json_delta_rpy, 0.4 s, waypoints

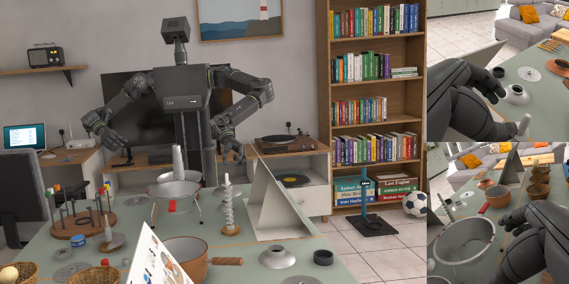R 486 -196 1041, -11 78 -61, 99 15 1, 81, tips 13 -10 103, 18 89 104, 3 90 105, -11 90 102, -24 88 86. L 684 269 988, 69 -25 -68, -34 -94 0, 32, tips 13 -17 104, 20 -62 105, 5 -61 105, -8 -34 55, -17 -33 50. Base. Camera 2016 384 1348, -97 -13 -20, -11 99 -8

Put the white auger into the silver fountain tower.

{"right": {"position": {"x": 0.5, "y": -0.5, "z": -0.3}, "rotation": {"roll": 0.0, "pitch": -0.1, "yaw": 0.0}, "thumb": {"thumb_x": -0.1, "thumb_y": 0.1, "thumb_z": 0.0}, "index": {"index_x": 0.0, "index_y": -0.1, "index_z": 0.0}, "middle": {"middle_x": 0.0, "middle_y": -0.1, "middle_z": 0.0}, "ring": {"ring_x": 0.0, "ring_y": -0.1, "ring_z": 0.0}, "little": {"little_x": 0.0, "little_y": -0.1, "little_z": 0.0}}, "left": {"position": {"x": 36.3, "y": -15.0, "z": -35.2}, "rotation": {"roll": 0.1, "pitch": 0.0, "yaw": 0.0}, "thumb": {"thumb_x": 0.0, "thumb_y": -1.5, "thumb_z": 0.0}, "index": {"index_x": 0.0, "index_y": 0.7, "index_z": 0.2}, "middle": {"middle_x": 0.0, "middle_y": 1.4, "middle_z": 0.0}, "ring": {"ring_x": -0.9, "ring_y": -0.1, "ring_z": 0.3}, "little": {"little_x": -0.3, "little_y": -0.1, "little_z": -0.1}}}
